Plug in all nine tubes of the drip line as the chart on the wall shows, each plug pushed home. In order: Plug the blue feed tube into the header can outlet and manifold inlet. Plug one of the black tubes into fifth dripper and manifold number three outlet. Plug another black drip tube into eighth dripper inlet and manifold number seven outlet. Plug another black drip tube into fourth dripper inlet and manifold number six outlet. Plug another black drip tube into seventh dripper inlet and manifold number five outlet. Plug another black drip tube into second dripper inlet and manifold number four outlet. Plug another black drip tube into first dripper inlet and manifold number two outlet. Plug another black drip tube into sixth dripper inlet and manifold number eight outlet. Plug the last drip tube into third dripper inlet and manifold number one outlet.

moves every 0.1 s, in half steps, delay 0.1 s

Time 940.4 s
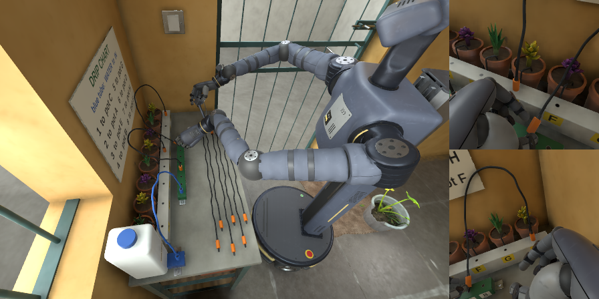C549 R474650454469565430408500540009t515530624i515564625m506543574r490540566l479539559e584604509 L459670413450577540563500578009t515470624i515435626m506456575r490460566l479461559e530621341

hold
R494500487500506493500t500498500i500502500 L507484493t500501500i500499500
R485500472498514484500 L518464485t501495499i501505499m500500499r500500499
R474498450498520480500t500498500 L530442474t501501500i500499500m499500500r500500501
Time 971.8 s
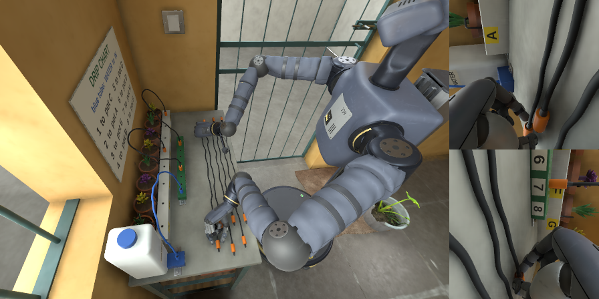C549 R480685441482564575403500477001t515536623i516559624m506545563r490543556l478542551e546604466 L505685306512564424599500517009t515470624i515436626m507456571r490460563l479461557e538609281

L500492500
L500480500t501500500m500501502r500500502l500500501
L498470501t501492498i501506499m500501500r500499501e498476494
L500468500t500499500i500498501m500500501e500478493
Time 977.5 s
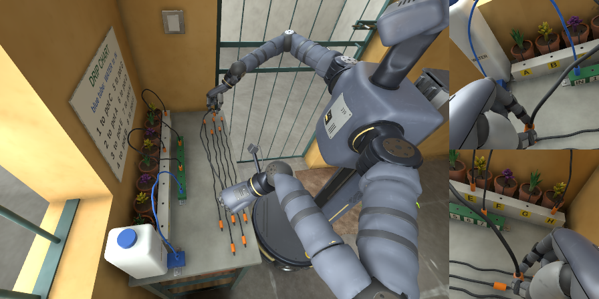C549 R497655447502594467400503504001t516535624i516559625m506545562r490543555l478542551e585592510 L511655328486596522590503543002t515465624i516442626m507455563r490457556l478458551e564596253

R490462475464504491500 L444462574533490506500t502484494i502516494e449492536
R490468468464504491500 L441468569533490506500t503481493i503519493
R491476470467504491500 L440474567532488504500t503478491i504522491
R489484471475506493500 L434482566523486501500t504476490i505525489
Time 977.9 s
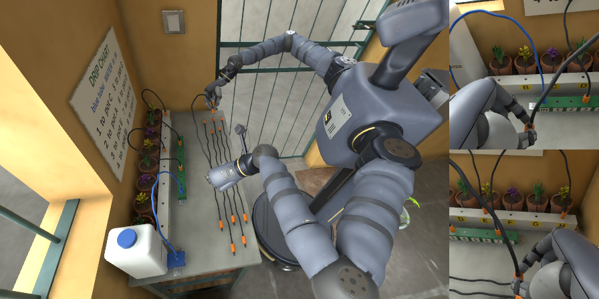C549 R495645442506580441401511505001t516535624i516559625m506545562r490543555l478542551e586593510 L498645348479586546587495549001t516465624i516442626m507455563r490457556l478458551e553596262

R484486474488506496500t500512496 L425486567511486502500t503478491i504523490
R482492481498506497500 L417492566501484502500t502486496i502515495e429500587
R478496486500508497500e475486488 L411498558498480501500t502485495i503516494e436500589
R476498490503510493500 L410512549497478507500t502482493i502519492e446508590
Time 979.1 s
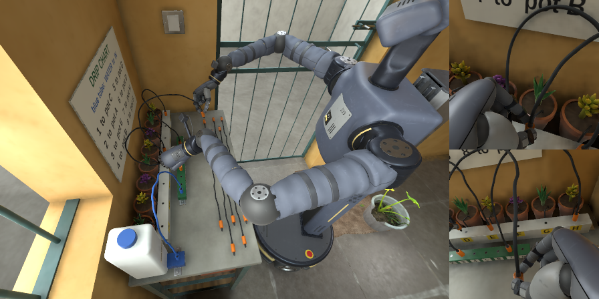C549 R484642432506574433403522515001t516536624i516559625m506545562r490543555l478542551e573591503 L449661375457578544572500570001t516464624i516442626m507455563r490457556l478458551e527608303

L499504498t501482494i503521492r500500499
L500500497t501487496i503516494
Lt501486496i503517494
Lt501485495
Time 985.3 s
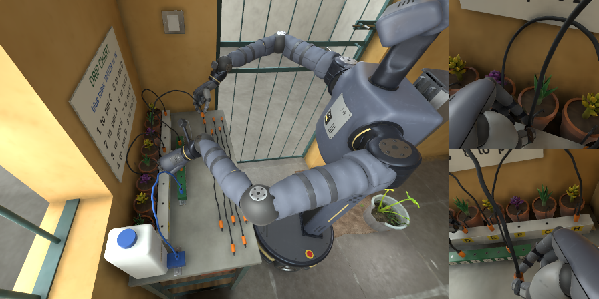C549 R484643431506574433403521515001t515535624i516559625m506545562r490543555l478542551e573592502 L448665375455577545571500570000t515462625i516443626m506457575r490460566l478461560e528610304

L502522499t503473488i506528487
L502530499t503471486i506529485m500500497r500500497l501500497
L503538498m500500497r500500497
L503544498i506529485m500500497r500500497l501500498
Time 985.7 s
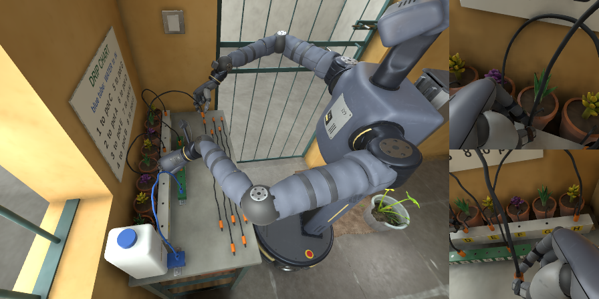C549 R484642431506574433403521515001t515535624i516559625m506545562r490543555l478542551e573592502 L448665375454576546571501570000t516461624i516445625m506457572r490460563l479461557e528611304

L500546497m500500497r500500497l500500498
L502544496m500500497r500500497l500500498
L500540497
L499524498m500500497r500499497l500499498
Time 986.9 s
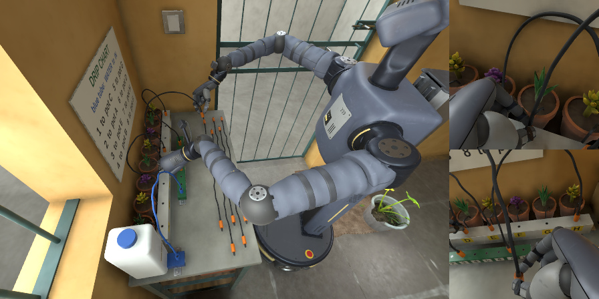C549 R483643432506574433403521515001t515535624i516559625m506545562r490543555l478542551e573592502 L448666375456577545572500570000t516461624i516445625m506455563r490458556l478459551e528611304

L502500499t502479491i504521490m500500502r500500502l500501501
L502504499t500496497i501505497m500503505r500502506l501501503
Lt499507500i499493500m500501509l501502507
R499500498 L502498499t499509500i499491500r500501507l501501504
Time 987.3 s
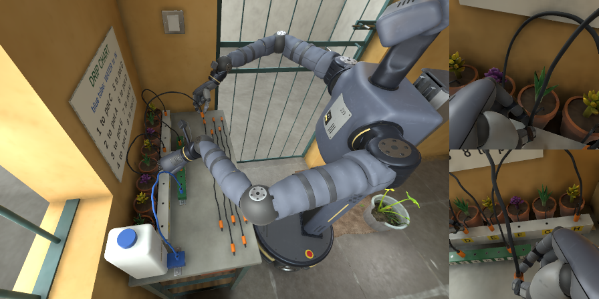C549 R484643432506574433403521515001t515535624i516559625m506545562r490543555l478542551e573592502 L448666375455577545571500570000t516461624i516445625m506456565r490458558l478459552e528611304

R494500487502508496500 L507486495t499509501i499491501m500500504r500501505
R488502472505518494500 L510476490500502500500t500504501i500496501m500500502l500500502
R475502451510524490500 L516464481503512500500i499500500m500500502
R465502434512528486500e435462436 L522456475506522501500t500499500i500501500
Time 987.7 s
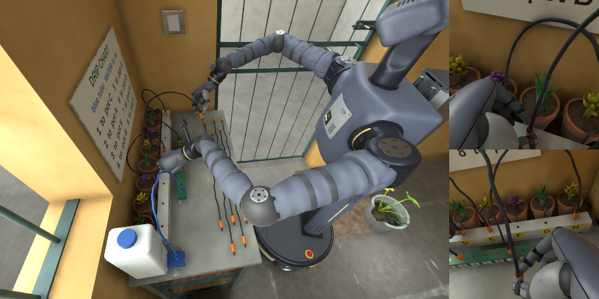C549 R482643430505575434405523519001t515535624i516559625m506545562r490543555l478542551e570590500 L448664374455577545571500570009t515470624i515436626m506457573r490460565l479460556e528610302

R461506427514530488500t501512496i503486495e431466424 L522452469507528503500l500500501
R460510430514530492500t501515494i503483493 L524452471507534503500e529466426
R462520439514530500500t501514495i503485494 L526452474507536503500e534468427
R460528447513532508500t501511496i502488495 L530456476507536503500e536468433
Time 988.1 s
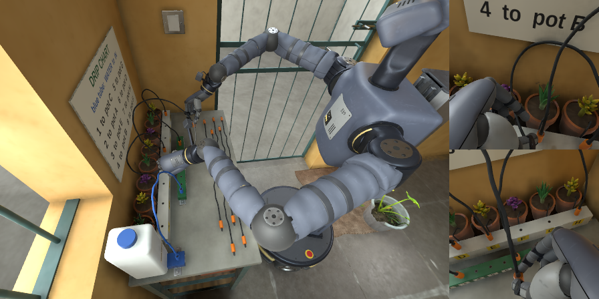C549 R474645414497581442414528543001t515536624i516559625m506545562r490543555l478542551e556583485 L454653368465574557584499554009t515470624i515436626m506456574r490460566l478460559e533604287

R461544462512532511500t501512496i502487495 L534460476507538503500l501501501
R464556474512530511500 L537462476508538501500
R474566487510528515500t501513496 L539468480508536501500
R481566494508526521500t502516495i502484494 L539472482507534503500
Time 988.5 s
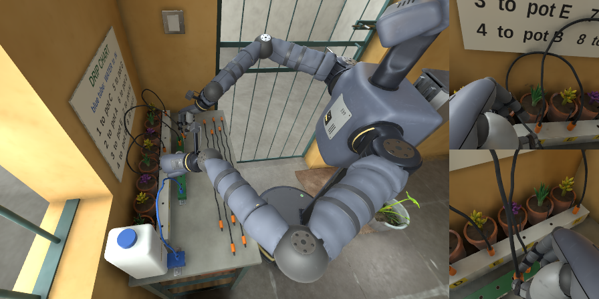C549 R464654406480586453426518564001t515535624i517558624m506545563r490543555l478542551e547586469 L462644364481570569596498528008t515470624i516436626m506456574r490460566l479461560e541598273

R492558499504522527500t502519493i503481492 L537476486507534503500
R497546500499516530500t503522491i504479490e494542485 L532482490506534501500
R499530498499508523500t502516494i502486495e499534496 L521488492506526501500e511466488
R499516498499502513500t502513496i502490497e502528503 L511492495504516502500e504474495
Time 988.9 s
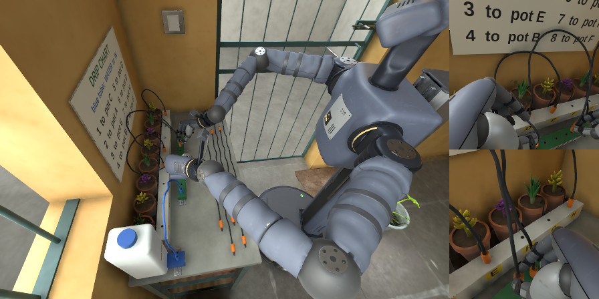C549 R461666405457581461435502576001t515536624i516558624m506545563r490543555l478542551e544596462 L470639361498566575600499503008t515470624i516436626m506456574r490460566l479461560e548591266

R500506500 L504498499501508502500e502486499
Ri502488496
hold
hold
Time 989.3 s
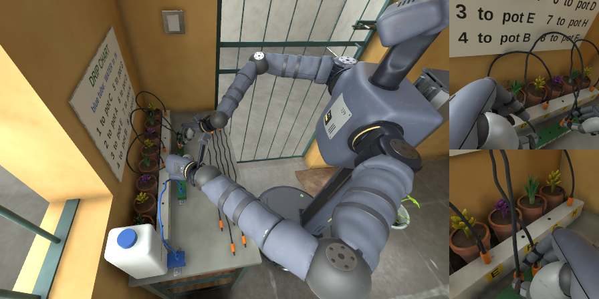C549 R461669405452579461436499577001t515536624i516559625m506545563r490543555l478542551e544599463 L472637360503565576600500495008t515470624i516436626m506456574r490460566l479461560e548588266

hold
hold
hold
hold
hold
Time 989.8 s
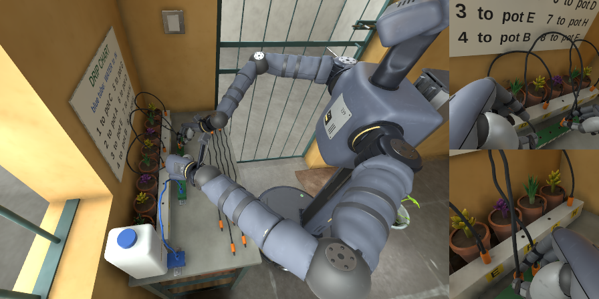C549 R461669405452579461436499577001t515536624i516559625m506545563r490543555l478542551e544599463 L472638360503565576600500495008t515470624i516436626m506456574r490460566l479461560e548588266

hold
R502506499501500504500
R502512496501500509500e503524500
R502512499502500506500e504528502
R500506503e505520507
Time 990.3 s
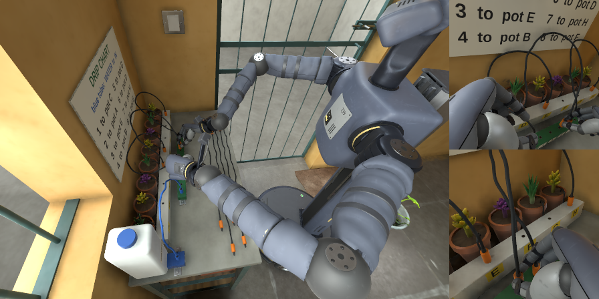C549 R461670405450577461436497576001t515536624i516559625m506545563r490543555l478542551e544602463 L472638360503565576600500495008t515470624i516436626m506456574r490460566l479461560e548588266

R498504504
R498506504
R498508504
R501510502
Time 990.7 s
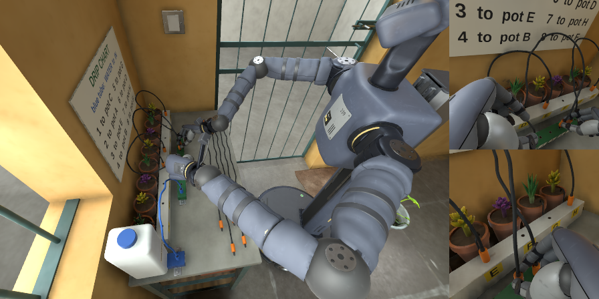C549 R460671405449577462436496577001t515536624i516559625m506545563r490543555l478542551e545605463 L472638360503565576600500495008t515470624i516436626m506456574r490460566l479461560e548588266

hold
Rt501516494i502485494
Rt502519493i503482493
Rt502522491i503479491
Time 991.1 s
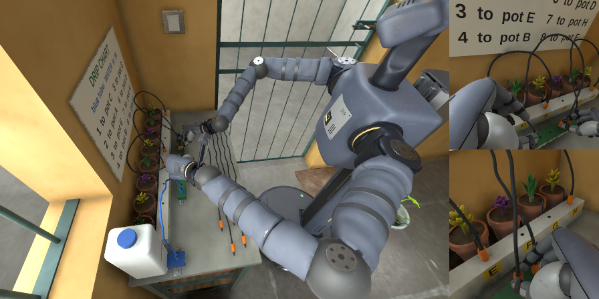C549 R460672405449577462436496577001t516536624i516559625m506545563r490543555l478542551e545605463 L472638360503565576600500495008t515470624i516436626m506456574r490460566l479461560e548588266

Rt502524490i504476490
Rt503527488i505474488
Rt503528487i505473487
R500504500t503531485i506470485
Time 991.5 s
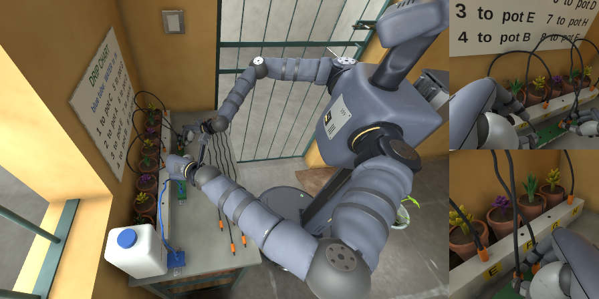C549 R460672405449577462436496577000t516537624i516559625m506545562r490543555l478542551e545605463 L472638360503565576600500495008t515470624i516436626m506456574r490460566l479461560e548588266

R500508500t504533484i506468483
R500514500t504533483i506467482
R502518499
R502522499
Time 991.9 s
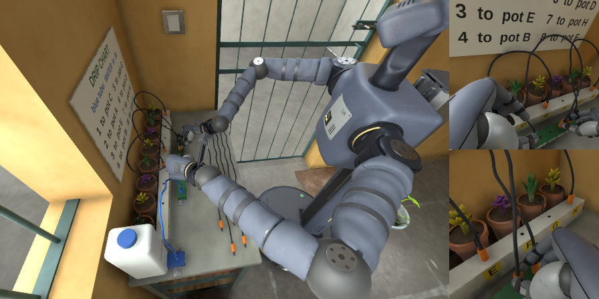C549 R460672405449577462436495577000t516537624i516559625m506545563r490543555l478542551e545606463 L472637360503565576600500495008t515470624i516436626m506456574r490460566l479461560e548588266

hold
R500516500
hold
hold
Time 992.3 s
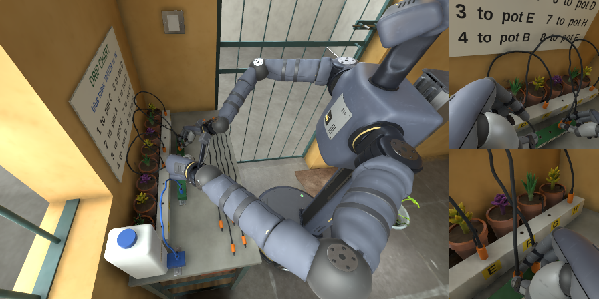C549 R461673405448577462436495577000t517538623i516559625m506545563r490543555l478542551e545607463 L472637360503565576600500495008t515470624i516436626m506456574r490460566l479461560e548588266

hold
R500510500t503530486i506470485m500500501r500500501l500500501
R500504500t501516494i503482493m500500504r500497503l500500503
R500502500t499500499i500498499m500499508r500496506l501498506
Rt498494501i499504501m500499509r500498509l501498505
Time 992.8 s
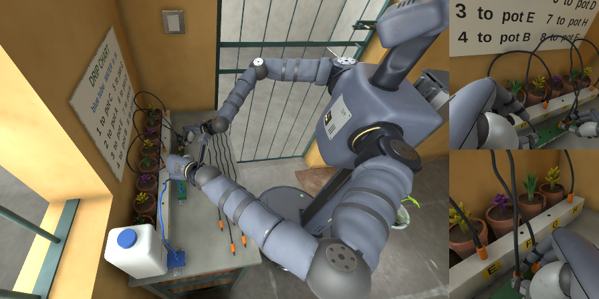C549 R461673406449577462436495577000t517537624i516559625m506545564r490542557l478542552e545607463 L472638360503565576600500495008t515470624i516436626m506456574r490460566l479461560e548588266

R499500498t498493501i499504500
R499496498m500499503l500500502
R497488500496500498500t500498500i499502500m500500502
R496482501494500495500l500500502
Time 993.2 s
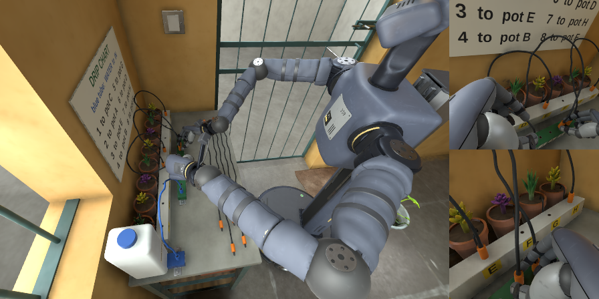C549 R461673405449577461436496577008t515530625i515562625m507543573r490540565l478540557e545606463 L472638360503565576600500495008t515470624i516436626m506456574r490460566l479461560e548588266

R497486500495500496500t500501500
hold
R500500500l501499501
L500500500
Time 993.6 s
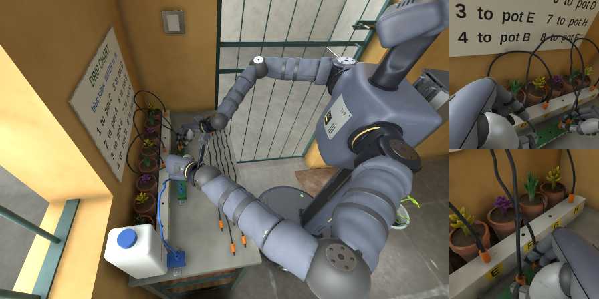C549 R460671405451577459436500577007t515531625i515563625m507543574r490540566l478540559e545605464 L472638360503565576600500495008t515470624i516436626m506456574r490460566l479461560e548588266

hold
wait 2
R500500503t500505500i500496500
R501500504i500495500
Rt500506500i501495500
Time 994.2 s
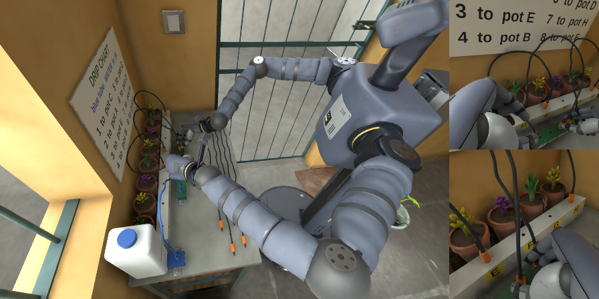C549 R460671405451577459436500577006t515532625i515562626m507543574r490540566l479539560e545605464 L472638360503565576600500495008t515470624i516436626m506456574r490460566l479461560e548588266

Rt500505500i501495500
Rt500505500i501495500
Rt500501500i500497500
R500504500t501514495i502487495m500500499r500500499l500500499
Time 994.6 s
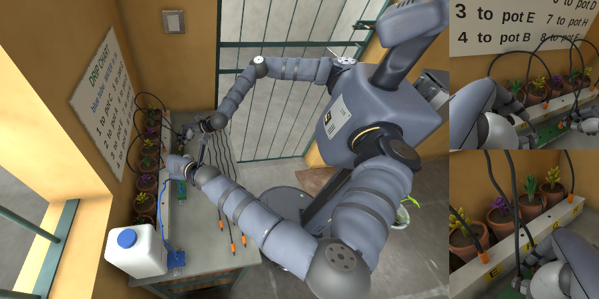C549 R460670406451577459436500577000t515537625i516557626m507543574r490540566l479539560e546605465 L472638360503565576600500495008t515470624i516436626m506456574r490460566l479461560e548588266

R500508500t502525490i504475489m500500497r500500497l500500497
R502514499t503533484i506469483l501500497e498500494
R503522500t503532485m500500497r500500497
R501530502i505469484m500500497r500500497l501501497
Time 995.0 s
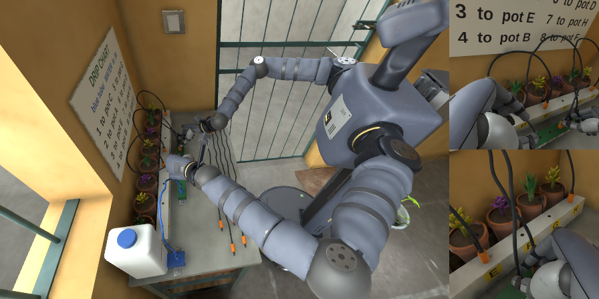C549 R460671406451577459436500577000t516539625i517555626m507544572r490540563l479539557e545605464 L472637360503565576600500495008t515470624i516436626m506456574r490460566l479461560e548588266

R501538502m500500497
R503544500m500500497r500500497l500500498
R503548500m500500497r500501497l500500498
R502544503
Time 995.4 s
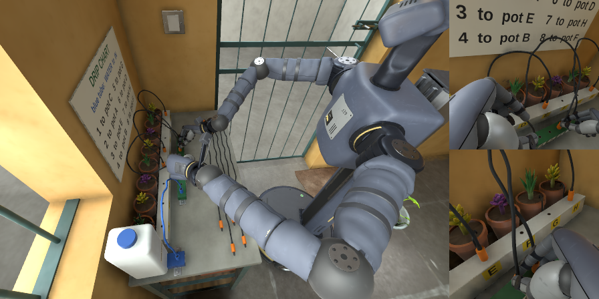C549 R460673406449576459436499577000t517539625i517555626m507544568r490540560l479540554e546606464 L473637360503565576600501495008t515470624i516436626m506456574r490460566l479461560e548588266

R501542502m500500497r500501498l500501498
R498526501
R498508501
R498498501m500501498r500501499l500501499e497486500
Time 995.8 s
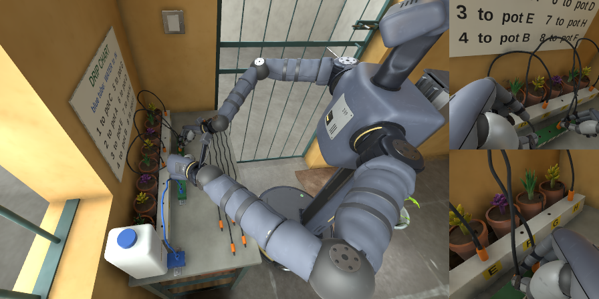C549 R461672406449576459436499577000t517539625i517555626m507544564r490541557l479541552e546607464 L473637360503565576600501495008t515470624i516436626m506456574r490460566l479461560e548588266

R498492501
hold
R500494500t502529487i505473486r499501499
R500494500t501521492i503480492
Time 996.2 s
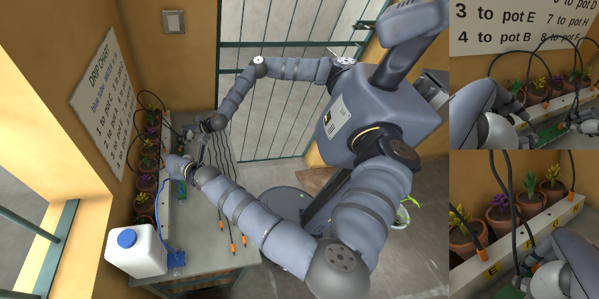C549 R460672406451577459436500577000t516539625i516555626m507545563r490542557l478541551e545605464 L472638360503565576600500495008t515470624i516436626m506456574r490460566l479461560e548588266

Rt501516494i503485494r500501499
hold
hold
hold
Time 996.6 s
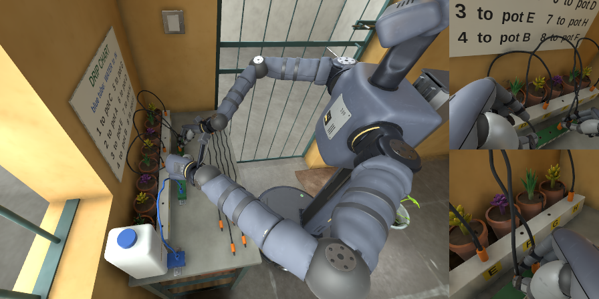C549 R460672406451577459436500577000t515539625i518555626m507545562r490543556l478542551e545605464 L472638360503565576600500495008t515470624i516436626m506456574r490460566l479461560e548588266

R500500500t502514495i501486494m500500501r500500501
R500504500t501505498i499494497m500499505r500499504l501498502
Rt501495499i499504499m500498508r500498508l501498505
R503498500t501492500i499508500m500499508r500499506l501498507 L501500502
R506488505t501492500i498509500m500500506l500499506 L510500503492500499500
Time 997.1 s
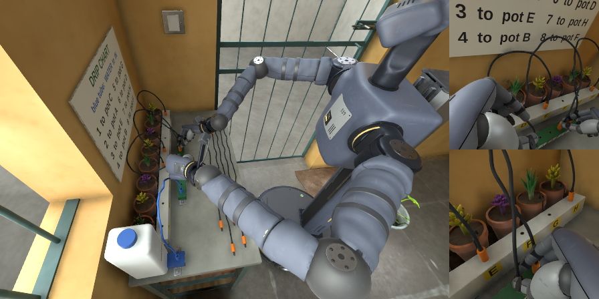C549 R460672406451577459436500577000t514537624i517556625m507543567r490541560l479540553e545605464 L472637360503565576600500495008t515470624i516436626m506456574r490460566l479461560e548588266

R510476510i497507500m500501504r500500502 L521498505482500498500
R519464516t500498500i497505500r500500502 L533498499476498500500
R525456522502500499500e509468530 L542502490473498500500
R525452522509496496500i499501500r500499501e510454532 L541504481470498499500
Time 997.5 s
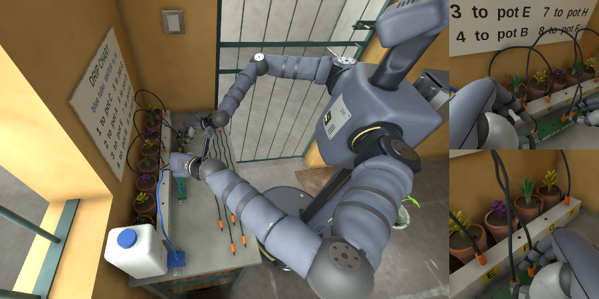C549 R462668407451577459436500577009t515530624i515564625m507544574r490541564l479539559e546602468 L475638360504572570600499496008t515470624i516436626m506456574r490460566l479461560e549586265

R524452520517490493500i500498500r500499501e507450524 L536506475469498498500e511478492
R524454520523486491500e509448520 L532508470469498498500e504482499
R522452524527484490500i500498500e509442516 L530504469470498499500e510480493
R525460529531484488500 L531512468470498499500e508484497
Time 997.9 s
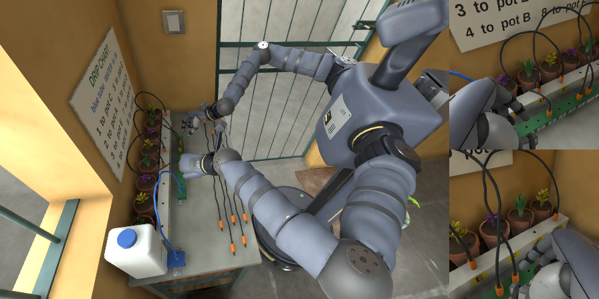C549 R468656412457583465431494572009t515530624i515565625m507544574r490540566l479539559e549592474 L484639354503587550600498498008t515470624i516436626m506456574r490460566l479461560e551582263

R523460533531484488500 L529510468470498499500
R521466537531484488500 L527510466469498498500
R522472541531484488500 L526512464469498498500
R521478544531482488500 L524512468470498499500
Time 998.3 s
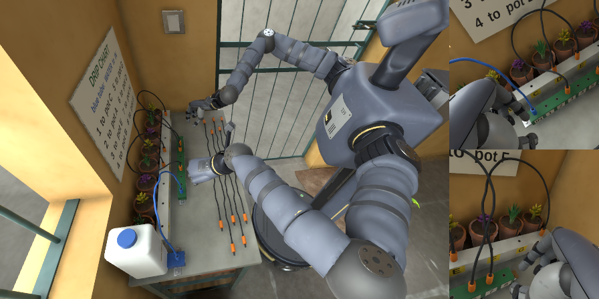C549 R473648420467593481422485561009t515530624i515564625m507544574r490540566l479539559e551581477 L491642346503596529600496501008t515470624i516436626m506456574r490460566l479461560e553579263

R521486547531482488500e518466515 L524516468472498498500
R516496550530484491500e516470513 L522520469470498496500
R514502551530484491500 L524524471469498498500
R513510550531484488500 L523530474469498498500
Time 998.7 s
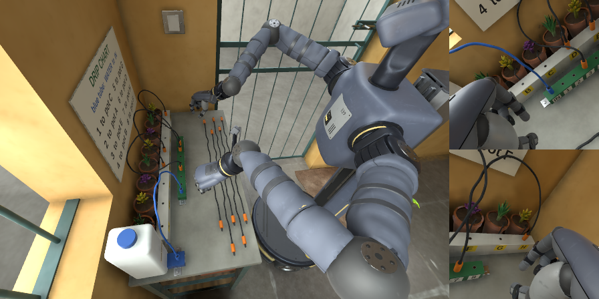C549 R478645431476597500414479546009t515530624i515564625m507544574r490540566l479539559e555573481 L496646338504600507600496504008t515470624i516436626m506456574r490460566l479461560e553578263

R512518548531484488500 L522532475470498499500e479492522
R511526544529484489500 L518534477470498499500
R512534541529484489500e503518510 L517536478470496499500
R510540535532484490500e498536511 L516542481469496498500e466514531
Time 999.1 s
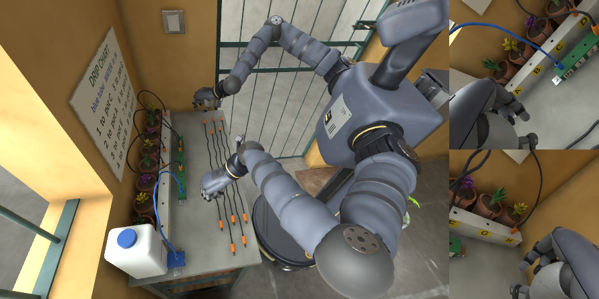C549 R481649442483597520407478529009t515530624i515564625m507544574r490540566l479539559e557571483 L501652331505599484600496506008t515470624i516436626m506456574r490460566l479461560e548576268

R508546531532484490500e496542508 L514542485469498498500e464526533
R507550527529484489500e492544503 L512544489470498499500
R506554523529484489500e492544499 L513546491470498499500
R504554517530484491500e489546495 L511548492470498499500
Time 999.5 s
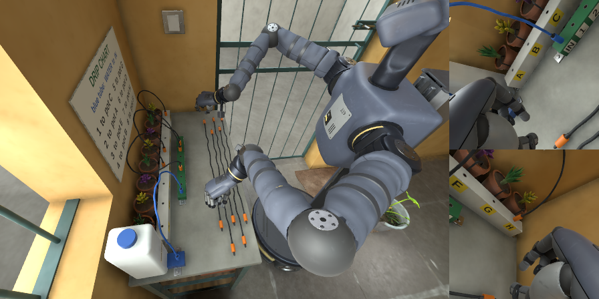C549 R483659450487591540403481512009t515530624i515564625m507544574r490540566l479539559e556580485 L504662326507592462600497509008t515470624i516436626m506456574r490460566l479461560e541580275

R505556514530484491500e488548489 L510548493470498499500
R505554511529484489500e486540483 L507546495472498498500
R504552509531484488500e487540485 L507544495470496496500
R502538506532484490500 L506534498470496499500
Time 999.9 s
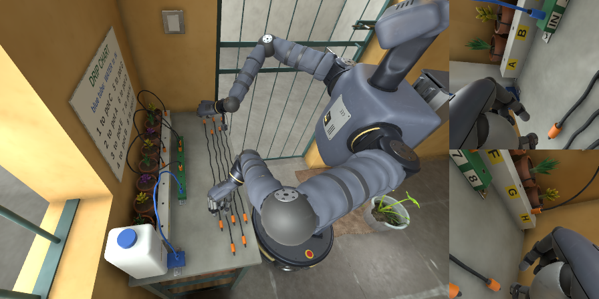C549 R484671454488580558401488497009t515530624i515564625m507544574r490540566l479539559e554590483 L506672324508581442599498511008t515470624i516436626m506456574r490460566l479461560e532586288

R505534507530484491500e494538487 L507530500470498499500
R504524502524486493500e502544499 L504522499474500498500
R502516503517490493500 L503514500482500498500
R501508502509494496500
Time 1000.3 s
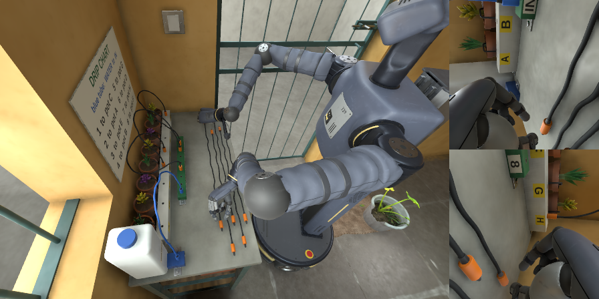C549 R485677456486567573401497483009t515530624i515564625m507544574r490540566l479539559e552598480 L507678323510567426599500514008t515470624i516436626m506456574r490460566l479461560e527592301

hold
L500500497500500500500
hold
R500502503 L500502500
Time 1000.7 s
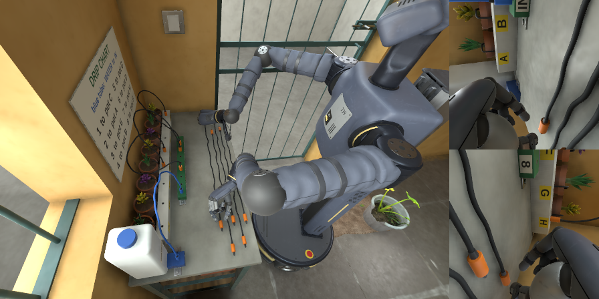C549 R485678456485564576402500481009t515530624i515564625m507544574r490540566l479539559e552599479 L507678323511564424599500514008t515470624i516436626m506456574r490460566l479461560e526593302

R497512510500504500500 L498512501500496500500
R496522515500508500500 L498522501500494500500
R497526510500506500500 L500526500500496500500
R498524504 L500524500
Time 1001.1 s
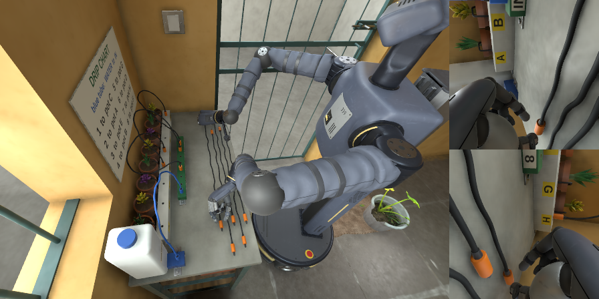C549 R484680458487564576401500483009t515530624i515564625m507544574r490540566l479539559e552601479 L507680323512564424599500516008t515470624i516436626m506456574r490460566l479461560e526595303

R500516500 L500516500
R502510499 L500510500
L500504500
R500502500
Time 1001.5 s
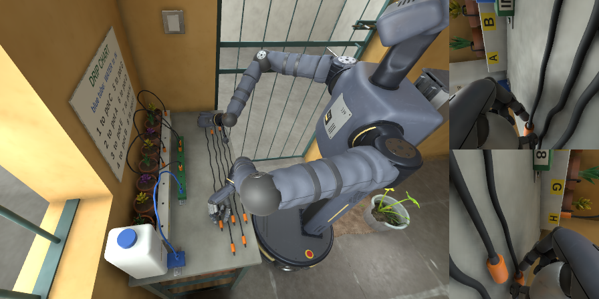C549 R484684459488564576401500485009t515530624i515564625m507544574r490540566l479539559e552604478 L507685323513564424599500517008t515470624i515436626m506456574r490460566l479461560e526598304

L500502500500500500500
hold
Rt501504500i501496500 Lt500496500i500505500
Rt501505500i501495500 Lt500495500i500506500
Ri501494500 Li501507500
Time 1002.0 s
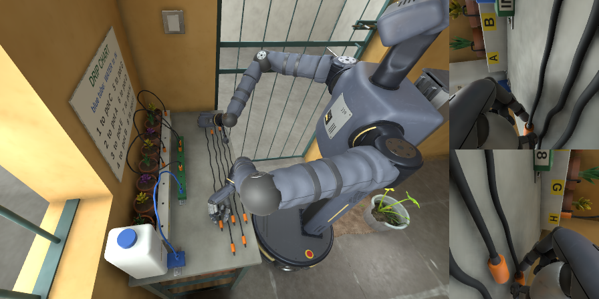C549 R484685459488564576401500485007t515531625i515563626m507544574r490540566l479539559e552604478 L507685323513564424599500517006t515468624i515437626m506456574r490460566l479461560e526599305

Rt500505500i501493500 Lt500495500i501509499
Rt500505500i501492500 Lt500499500
Rt500506498i501491497 Lt502489497i503515495m500500499r500500499l500500499
Rt502517493i503481491m500500497r500500498l500501498 Lt503478491i505525489m500500497r500500497l500500497
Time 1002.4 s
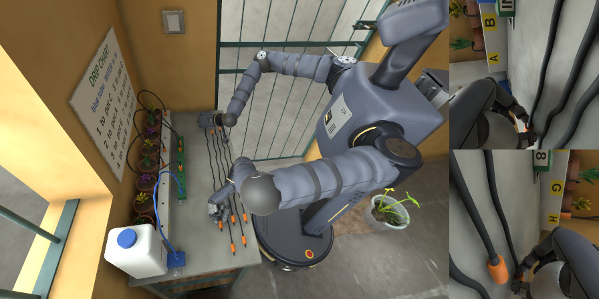C549 R484684458488564576401500484002t514534625i515559627m507544574r490540566l479539559e552604478 L507685323513564424599500517002t515466625i515440627m506456574r490460566l479461560e526599305

Rt504528487i506471485r500500497l501500497 Lt504470485i507532483l501500497
Rt504530486i506470484m500500497l501501497 Lt504471486i506531484m500500497r500500497
Rt504529487i506470485m500500497r500500497l501501497 Lt504470487i507532484m500500497r500500497l501499497
Rm500500497r500500497 Lt504471487m500500497
